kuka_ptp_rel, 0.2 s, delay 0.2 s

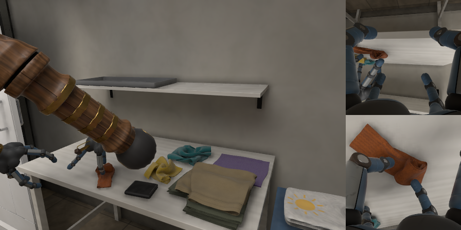R joints 36 45 -92 102 41 -87 25, 613 4 54, 16 13 -98, 76 62 21, 57, tips 0 -38 179, 145 0 159, 0 38 179, -146 0 158. L joints 78 -54 -27 139 23 -78 -121, 437 206 77, 69 -17 -71, -38 75 -54, 140, tips 0 80 179, 80 0 179, 0 -80 179, -80 0 179. Torso joints 435. Base. Camera -96 -758 545, 85 46 -25, 47 -88 -3

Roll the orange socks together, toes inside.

R: PTP_REL {A1 -3.51, A2 2.07, A3 2.04, A4 -3.06, A5 3.90, A6 -2.94, A7 -1.67}
L: PTP_REL {A1 0.38, A2 2.21, A3 0.00, A4 -0.47, A5 0.62, A6 -2.65, A7 -0.57}
L: GRIP(140.4)
